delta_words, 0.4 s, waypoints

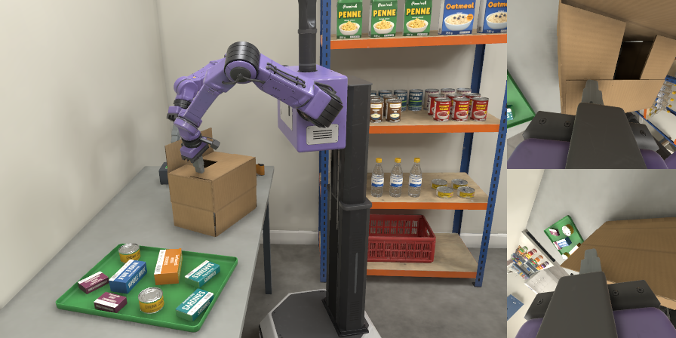R -320 464 1603, -21 87 -45, 49 49 72, 0. L -219 540 1480, 6 93 37, 54 -34 77, 0. Base. Camera 777, -2 35 94, 100 4 0

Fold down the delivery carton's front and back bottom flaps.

R right 41 down 22 near 26 L right 2 down 9 near 1 tipright 1 open 1 B500500500
